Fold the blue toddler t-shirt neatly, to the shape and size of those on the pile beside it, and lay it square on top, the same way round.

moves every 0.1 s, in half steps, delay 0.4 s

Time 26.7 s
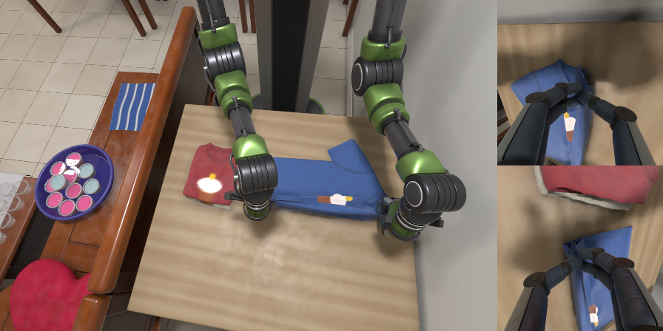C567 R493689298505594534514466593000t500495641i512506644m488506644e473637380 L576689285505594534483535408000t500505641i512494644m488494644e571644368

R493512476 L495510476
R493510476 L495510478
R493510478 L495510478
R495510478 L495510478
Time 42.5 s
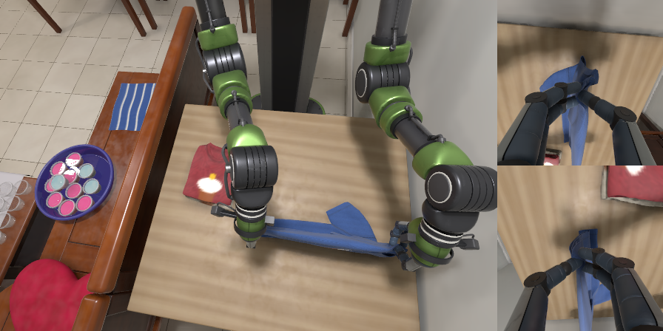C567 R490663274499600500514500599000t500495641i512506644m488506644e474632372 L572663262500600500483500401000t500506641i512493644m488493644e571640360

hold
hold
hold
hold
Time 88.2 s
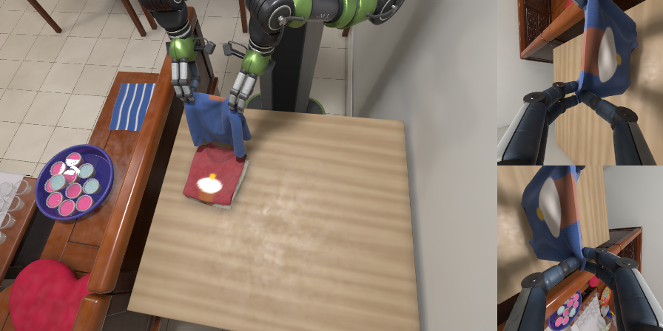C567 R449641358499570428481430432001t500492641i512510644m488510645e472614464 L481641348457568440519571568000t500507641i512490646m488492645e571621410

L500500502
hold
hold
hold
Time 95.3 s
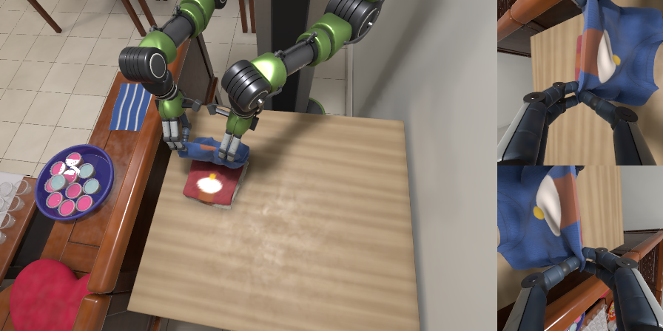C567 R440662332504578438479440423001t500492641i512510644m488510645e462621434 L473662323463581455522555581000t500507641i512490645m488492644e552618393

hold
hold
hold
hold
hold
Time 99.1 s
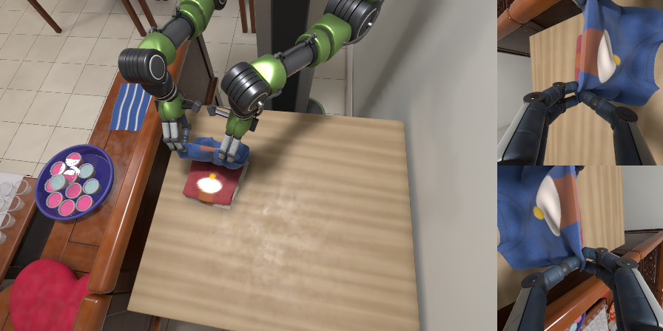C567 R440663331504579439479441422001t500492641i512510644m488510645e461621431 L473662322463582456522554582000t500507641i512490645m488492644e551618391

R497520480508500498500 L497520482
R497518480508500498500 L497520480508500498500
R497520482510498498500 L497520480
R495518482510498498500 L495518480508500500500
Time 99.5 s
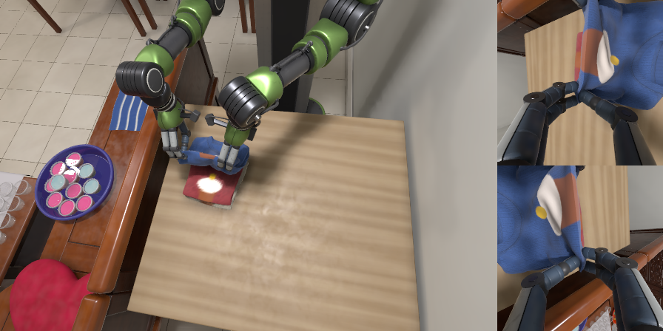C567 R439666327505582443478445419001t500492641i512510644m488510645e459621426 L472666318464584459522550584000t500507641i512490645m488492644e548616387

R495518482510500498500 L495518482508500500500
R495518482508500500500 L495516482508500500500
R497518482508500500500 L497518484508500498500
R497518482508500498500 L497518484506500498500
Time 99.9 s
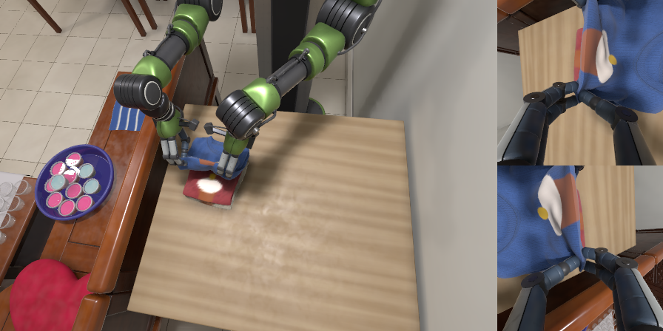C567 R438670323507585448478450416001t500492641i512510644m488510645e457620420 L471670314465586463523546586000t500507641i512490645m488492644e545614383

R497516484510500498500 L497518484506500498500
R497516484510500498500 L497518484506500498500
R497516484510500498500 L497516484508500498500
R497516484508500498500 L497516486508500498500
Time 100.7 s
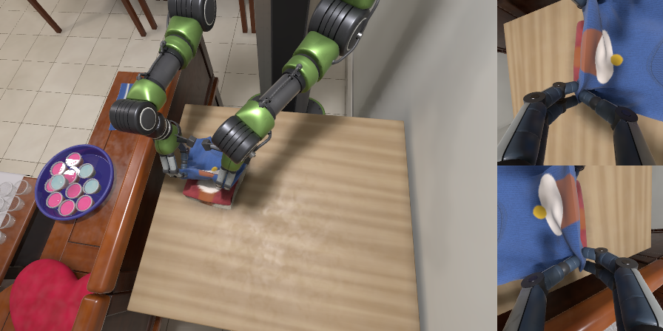C567 R437676318508590456476459412001t500492641i512510644m488510645e454618408 L469676309467589470524539589000t500507641i512490645m488492644e539610375

R498514490508500500500 L499514488508500500500
R497512488508500500500 L498514490508500498500
R498514490508500500500 L498514490
R498514490506500498500 L500514490506498498500
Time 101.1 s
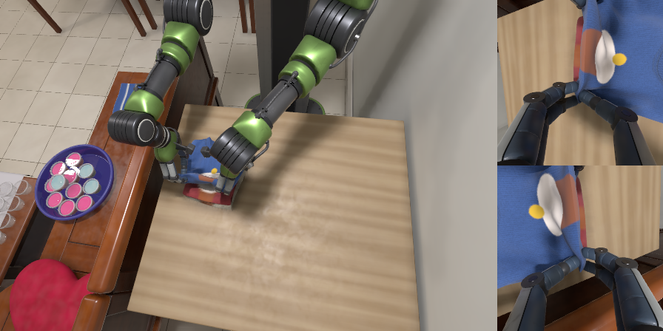C567 R436680315510592461476464410001t500492641i512510644m488510645e452617404 L469679306468591474524535591000t500507641i512490645m488492644e537607371

R500514492506500498500 L500512490
R500512492506500498500 L500512492506500498500
R500510492506500500500 L500510492
R500510492506500500500 L500510492504500500500
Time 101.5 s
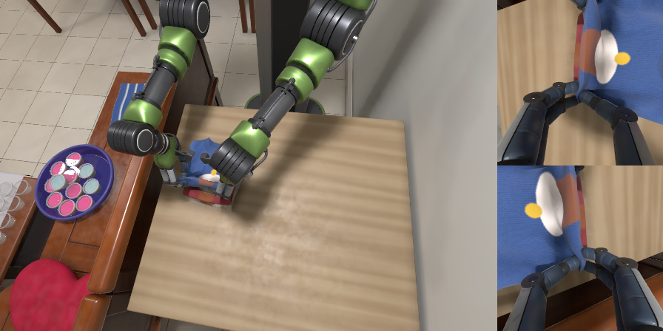C567 R435682313510593465476468408001t500492641i512510644m488510645e451615399 L468682305469592477524531592000t500507641i512490645m488492644e534603366

R498510492506500500500 L500510492504500500500
R498508492506500498500 L500510494
R500508494506500498500 L500508494
R500506494506500498500 L500508496502500500500
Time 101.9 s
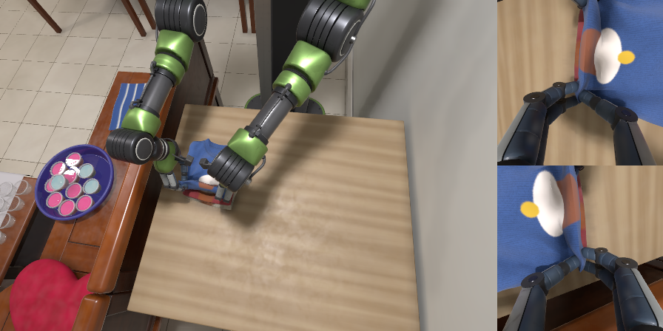C567 R435684312511594468475471407000t500492641i512510644m488510645e450613395 L468684303470593480525528593000t500507641i512490645m488492644e532600362

R500508496 L500506494
R500506494504500500500 L500506496
R500506494504500500500 L502504496
hold
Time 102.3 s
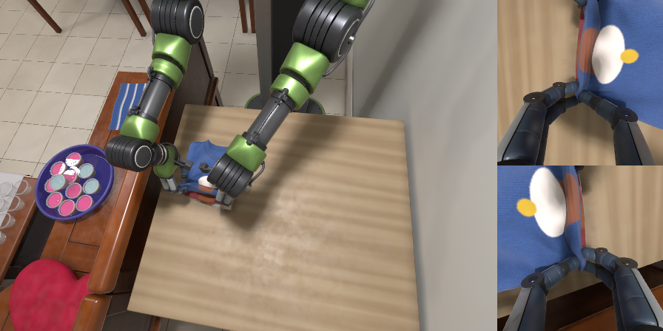C567 R435686310512595471475475407000t500492641i512510644m488510645e448611391 L467686302470593481525527593000t500507641i512490645m488492644e530596359

hold
hold
hold
hold
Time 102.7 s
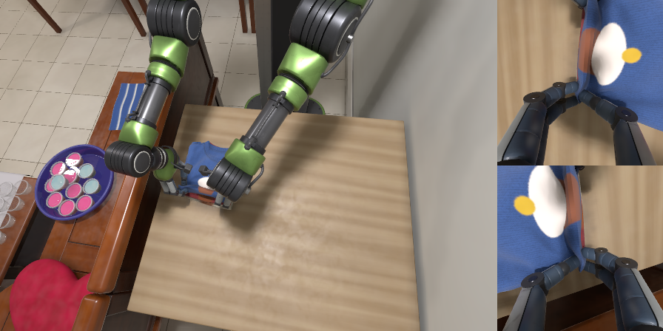C567 R434687309513596474475477406000t500492641i512510644m488510645e447610388 L467687301470594482525526593000t500507641i512490645m488492644e528594356

hold
R500498496 L500496498m500517492
R500496492t500515493i500488495m500487494 L500494494498500500500t500486493i500515493m500513494
R500494490498500500500t500501500i500499500m500498499 L498492490496500500500t500499500i500503498m500501499
R499492488t500490504i500507502m500507502 L500492490494500502500t500509504i500495501m500493502
R498492490t500484504i500513502m500513502 L500492490492500502500t500517504i500487501m500485502
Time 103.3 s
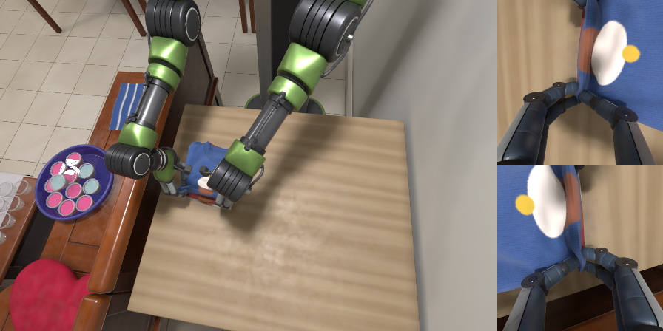C567 R434687309513596474475478406000t500492641i512510644m488510645e447609388 L467687301470594482525526593000t500507641i512490645m488492644e528594356

R497490488498500500500t500488503i500509501m500510501 L500492490492500502500t500513503i500491501m500490502
R498492490t500483502i500511501m500511501 L500490490t500518502i500489501m500488501
R500492490498500500500t500488501i500503500m500504500 L500490490494500502500t500511501i500497500m500496500
R500492490t500485500i500506500m500506500 L500490490494500502500t500515500i500493500m500493500
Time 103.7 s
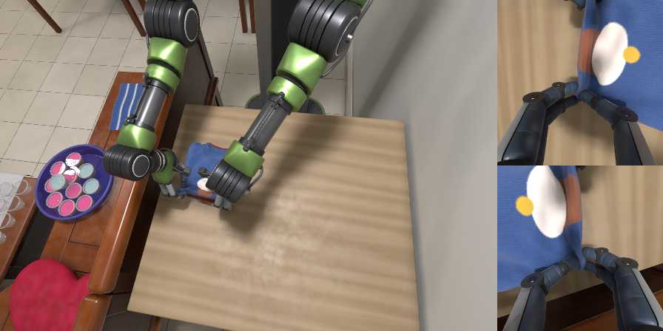C567 R434687307513596473475477406009t500487644i512513646m488513646e447609386 L466686299469593480524528593006t500511644i512488646m488488646e528594356

R500492490498500502500t500488500 L500492490494500502500t500511499
R500492490i500504500 L500494492494500502500
R500494490496500502500t500496500 L500494492494500502500
R498496490t500499500 L500496492494500502500t500501500
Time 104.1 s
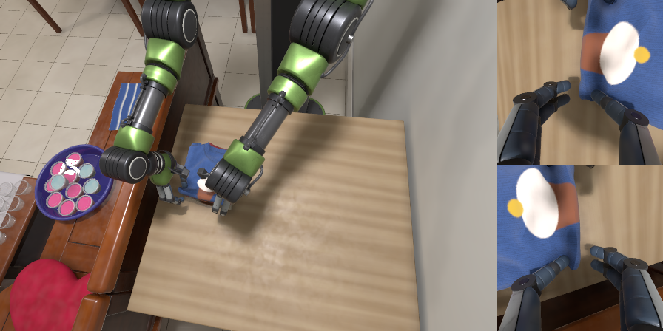C567 R433685305513595473475477406035t500472646i512524647m488524647e446608384 L466685296469592477524532592034t500528646i512477647m488477647e528594357

R498496490t500501500 L500496490494500500500t500498500
Rt500503500 L500498494494500500500t500496501
R500498496t500505500 Lt500495501
Rt500505500 Lt500495500
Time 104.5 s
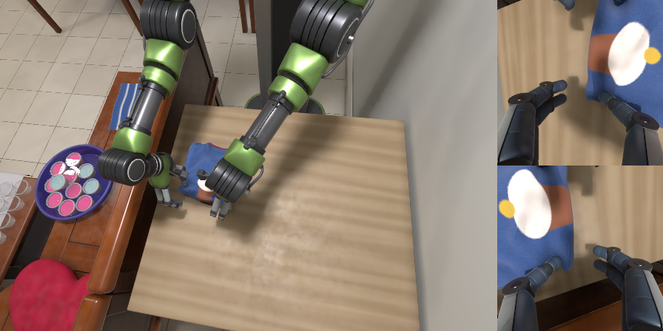C567 R433685303512595472475475406047t500463645i512528647m488528647e446607383 L466684295467591474524535591047t500537645i512472647m488473647e529595357

Rt500505500 Lt500495500
Rt500504500 L502498502t500496500
Rt500504500 Lt500496500
hold
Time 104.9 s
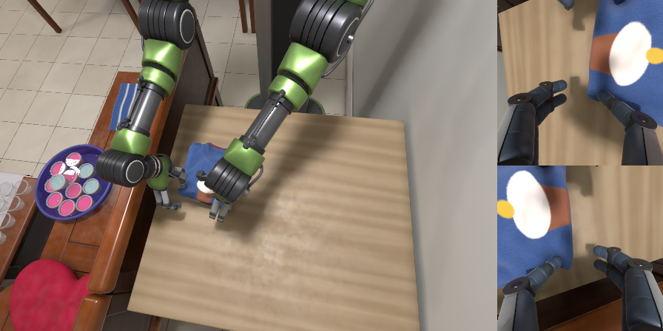C567 R432685302512595471475475407043t500467646i512528647m488528647e446606382 L465684293467590471524537590043t500533646i512472647m488472647e529595357

hold
Rt500499500
Rt500499500
Rt500498500i500501500m500501500 Lt500501500i500499500m500499500
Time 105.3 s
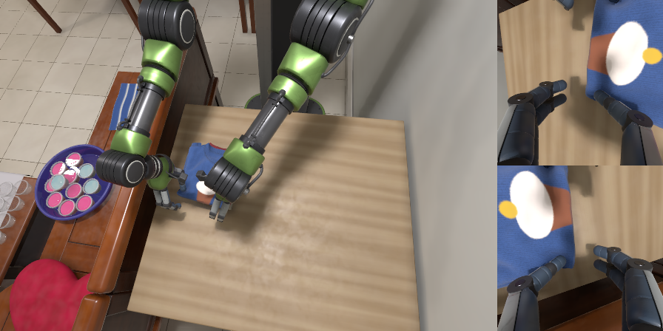C567 R432684302512595471475475407039t500471646i512528647m488528647e446606382 L465684293467590471524537590039t500529646i512472647m488472647e529595357

R502492502496500502500t500499500 L504492502498500500500
R502486502492500502500t500499500i500501500m500501500 L504486502494500500500t500502500i500499500m500498500
R502480504488500505500m500501500 L504480504492500500500i500499500
R502476506486500505500t500499500i500501500m500502500 L506476506490500500500t500502500i500499500
R502476508486498507500 L506474506490500500500i500499500
R502474506486498507500t500498500i500502500 L508474506488502503500t500502500i500498500m500499500
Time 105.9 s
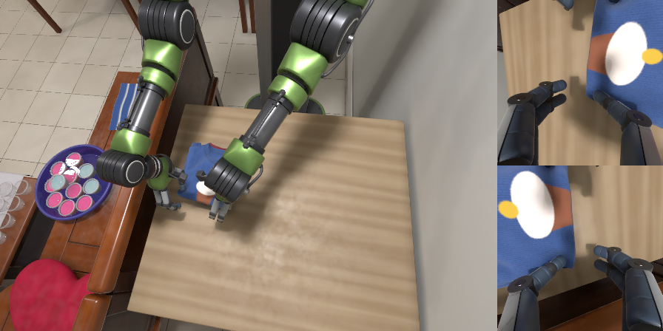C567 R432684302512595470475474407041t500470646i512529647m488528647e446607384 L465684293467590471524538589040t500529646i512472647m488472647e529596358

R502474506484496507500t500499500i500501500 L508474506488502503500i500499500
R502474508484496507500t500499500i500502500m500501500 L508474508488504503500i500499500m500499500
R502472510482494507500t500499500i500501500 L508474508486506501500i500499500
R501472512482492507500i500501500m500502500 L510474509486508501500t500501500i500498500m500498500
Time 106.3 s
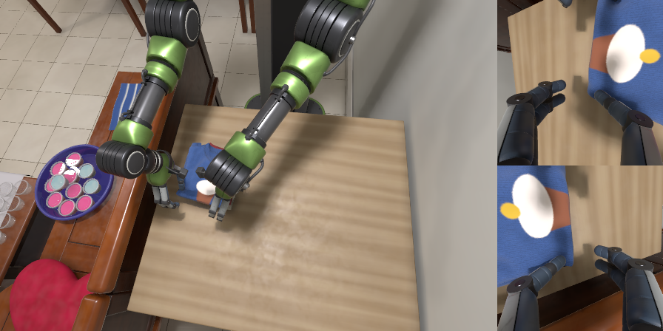C567 R432681302509593463476466409043t500469646i512529647m488530647e448611390 L466680293467588466524542587043t500531646i512471647m488470647e532601363

R501472514480490505500t500499500i500501500m500501500 L513474511486510501500
R499472514480488505500t500498500m500502500 L513472511486510503500t500502500
R501474516480486505500i500501500m500501500 L515474513488512503500
R501474518480484507500i500502500m500501500 L517474513488514503500i500499500m500499500
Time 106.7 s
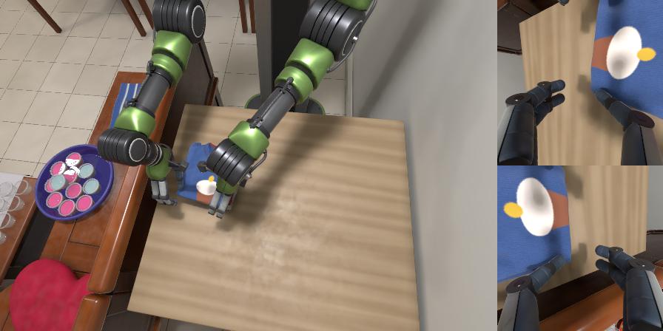C567 R432676303507589454481456412046t500468646i512531647m488531647e450614396 L467676294465585460526550583045t500532646i512469647m488469647e536605368

R501474518480482507500m500501500 L517474515488518503500
R499474522480478505500t500499500 L519476517486520501500t500501500i500498500m500498500
R499474524480476503500m500501500 L519476519488524503500
R497474524480474503500t500498500i500501500m500502500 L521476521488526503500t500502500
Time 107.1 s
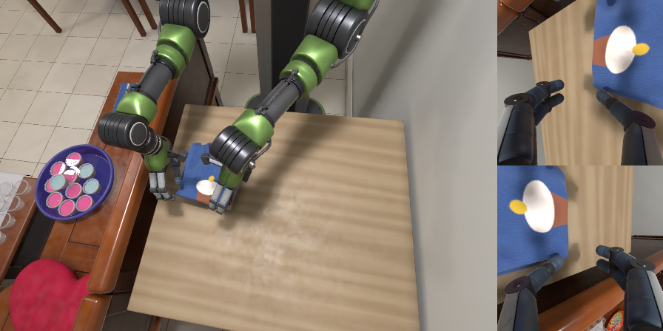C567 R432672305508583445489446416048t500467646i512532647m488532647e452617404 L469671296461581457531556577048t500533646i512468647m488468647e540609373

R497474526480472503500 L523476521490528502500i500499500
R497476526480470501500i500502500 L523478521490530502500i500499500m500498500
R497476528484468501500t500499500m500501500 L523480523490530502500t500501500
R497478530490466500500t500499500i500502500m500501500 L523480525490532502500t500501500i500498500
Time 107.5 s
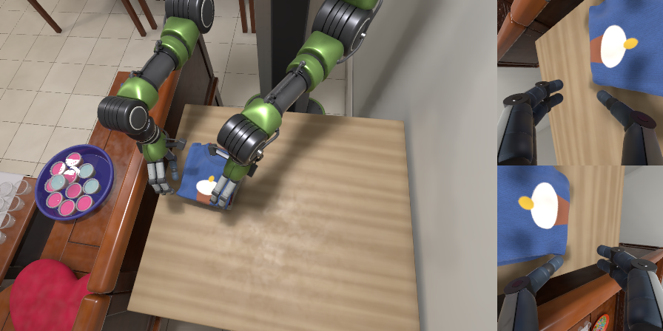C567 R432667309514577438500437422050t500466646i512533647m488533647e453619411 L472668299455578457540561569050t500534646i512467647m488467647e544613378

R497478530494464502500t500499500 L525482527492534502500
R498480532498462502500t500498500m500502500 L525482527494536502500t500502500m500499500
R498482534498462502500t500499500i500501500 L527484529494538502500i500499500
R498482534500462502500t500498500i500502500m500502500 L527484529494538502500i500498500m500498500
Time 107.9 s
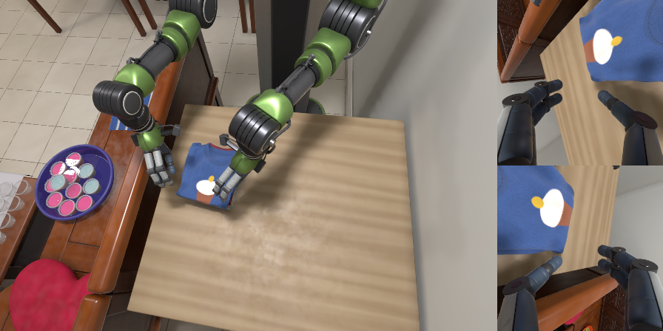C567 R431664312524571434512431429053t500464646i512534647m488534647e454620416 L475665302448575460548565559053t500536646i512466647m488465647e549615383

R498482536500460502500t500499500 L528486531496540500500
R498482538500460504500t500499500 L526486531496540500500t500501500
R498484538500460504500t500499500m500501500 L526488533498538498500
R498486538500462504500i500501500m500502500 L526488533498538498500t500502500i500499500m500499500
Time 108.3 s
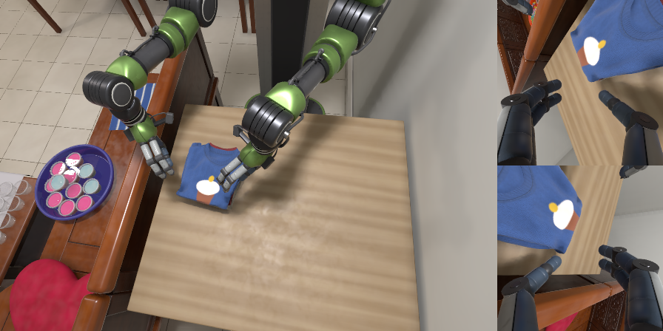C567 R431661317536570439527429435055t500463645i512536647m488536647e454620417 L478662306440573469558567545055t500537646i512464646m488465647e553617386

R500488538502462504500t500499500 L528490533498536498500
R500488538502464506500t500498500i500502500 L528492533498536498500i500498500m500498500
R500490538502464506500 L526492533498534496500
R500490540502466506500m500501500 L526492533498532496500t500501500m500498500
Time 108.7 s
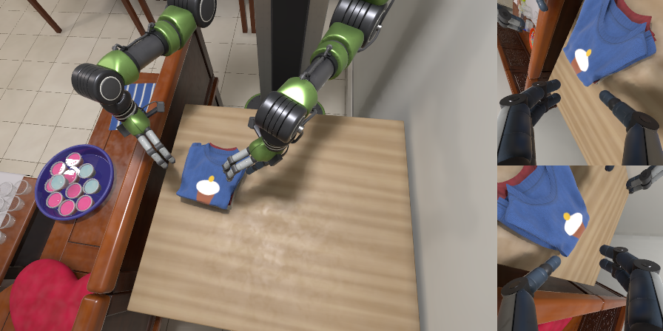C567 R431658324548571449543430443058t500462645i512537647m488537646e453620417 L482660312434573481567568530057t500538646i512463646m488463647e555618388

R502492540502468506500 L524494535498530494500
R502492540502472506500t500499500i500501500m500502500 L524494535498528494500t500502500i500499500
R502494540502474506500 L524496535498526494500m500499500
R502494540500476508500t500498500i500502500 L524496533498524494500i500498500m500498500
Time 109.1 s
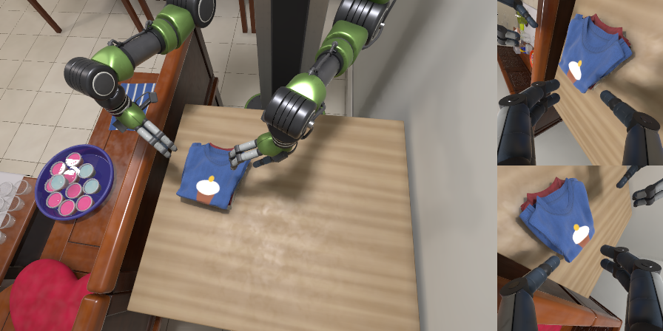C567 R430657330555573460556432452061t500460645i512538647m488538646e452620417 L486658317433574494572567515060t500539646i512462646m488462647e557618390

R504496540500478508500 L522496533498520494500
R504496538500482508500i500502500m500501500 L522498533498518494500t500501500i500498500
R506496536502484506500 L520498533496516494500
R504498536502486506500t500499500m500502500 L520498531496514494500t500502500m500499500
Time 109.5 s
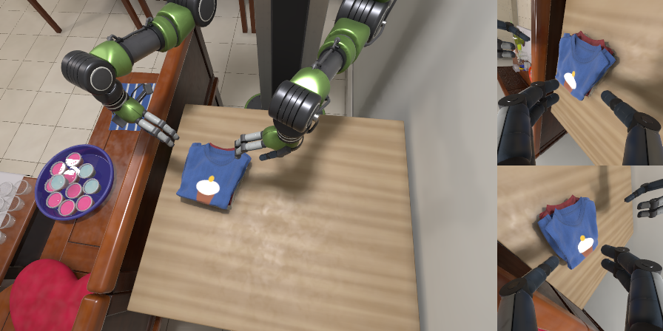C567 R431656337559576471566435462063t500459645i512539647m488540646e453620419 L490658323435576505576565501063t500541646i512461646m488461647e559619393

R504498536500488506500i500501500 L518498531496512494500i500499500
R504500536500490508500t500498500i500502500m500502500 L517500529498508494500i500498500m500498500
R506500534 L515500529498506494500t500501500
R506500532500496506500 L517502527498504494500t500501500m500498500
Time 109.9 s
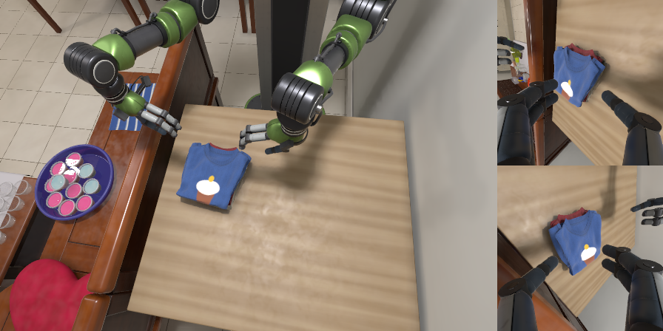C567 R431655343558578478572438469065t500458645i512541646m488540646e455620422 L494657329439578509578562492065t500542646i512459646m488459647e560620396

R505500530500498506500m500501500 L515502527
R505500530500498506500 L513500525498502496500t500501500
R503500522 L511500519
hold
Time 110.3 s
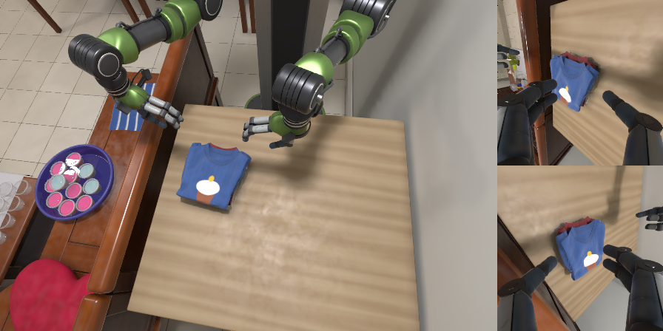C567 R431655349556580480575441472068t500457645i512542646m488542646e458621426 L496658333442581510580559488068t500543646i512458646m488458647e562620399

hold
hold
L500502502500494502500t500499500m500501500
L502506506500488502500i500501500
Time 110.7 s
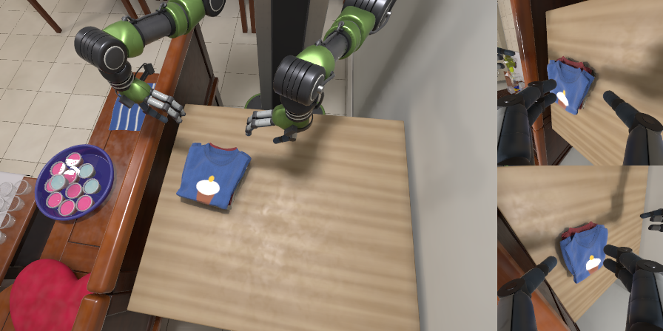C567 R432656352554582481577443472069t500456645i512542646m488542646e460621429 L498658336443582510581558487069t500544646i512458646m488457647e564621402

R502498502 L502508510500482504500t500496500i500503500m500503500
L503510512500480506500t500498500i500502500m500502500
L501512512500478506500t500495500i500504500m500504500
L501512512500476508500t500499500i500501500m500501500
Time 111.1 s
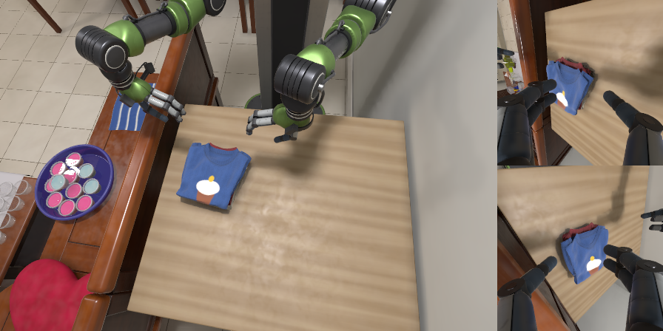C567 R432656352554582481577443472069t500456645i512542646m488542646e460621429 L498658336443582509581558488069t500544646i512458646m488457647e565621403

L499514512498474508500m500501500
L499514514498472508500t500499500i500501500
L497514514498472508500t500499500m500501500
L497514516498472508500i500501500
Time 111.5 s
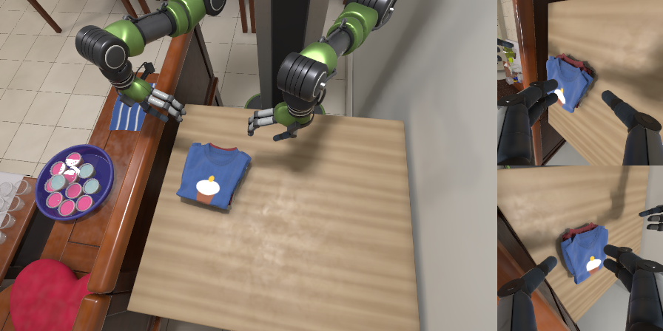C567 R432656353554582481577443472069t500456645i512542646m488542646e460621429 L498660338440580503580560497062t500540646i512460646m488460647e567621406

L495516516498470508500t500495500i500504500m500504500
L493516516498468510500t500498500i500503500
L491518516498468510500t500493499i500505500m500505499
L491518516498468510500t500499500i500502500m500502500
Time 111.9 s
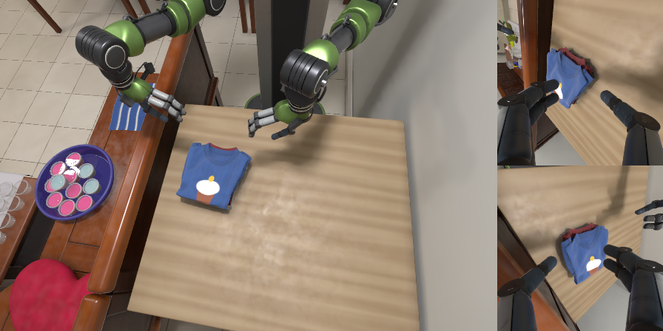C567 R432656352554582481577443472069t500456645i512542646m488542646e460621429 L497662339437577493577564509061t500539646i512461646m488461647e571621411

L491518516497466510500t500496500i500503500m500503500
L489518517497466510500t500500501i500501500m500500501
L487518517494466508500t500496500i500503500m500503500
L487520519496466508500t500499500i500501500m500501500
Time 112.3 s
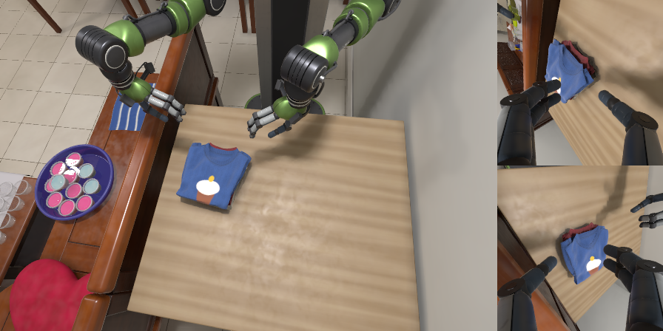C567 R432656352554582481577443472069t500456645i512542646m488542646e460621429 L496666342435573479570568523051t500534645i512465646m488465646e575621415

L487520517494466508500i500502500m500502500
L487520517494464508500t500499500i500501500
L485518515494464508500t500496499i500503499m500503499
L485518515494466508500t500498500i500503500m500503500
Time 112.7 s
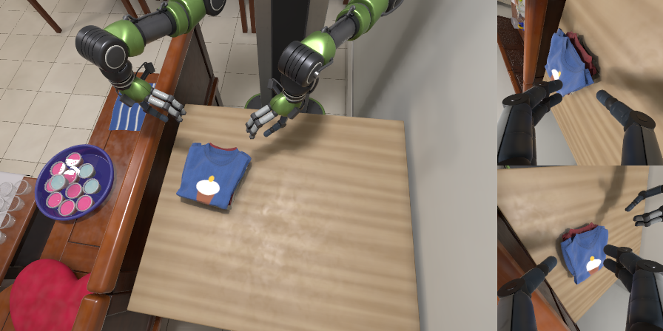C567 R432656353554582481577443472069t500456645i512542646m488542646e460621429 L494668344437570466562571533048t500532646i512467647m488467647e579620418

L487520515496466506500t500495499i500504499m500504499
L487520513498468504500t500499500i500502500m500503500
L487518511498468502500t500496500i500502500m500503500
L485518511500468500500t500492498i500505499m500506499
